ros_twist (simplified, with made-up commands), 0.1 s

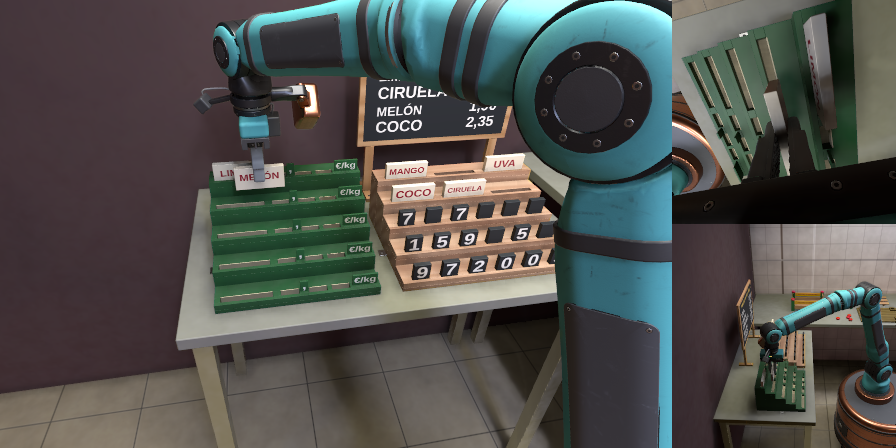R 498 596 142, 0 -1 -100, 91 42 0, 10. Camera -169 280 526, 80 20 -57, 25 -97 2

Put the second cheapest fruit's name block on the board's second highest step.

twist: {linear: {x: -0.036, y: 0.062, z: -0.046}, angular: {x: 0.00, y: 0.00, z: 0.00}}
gripper: {position: 0.000}
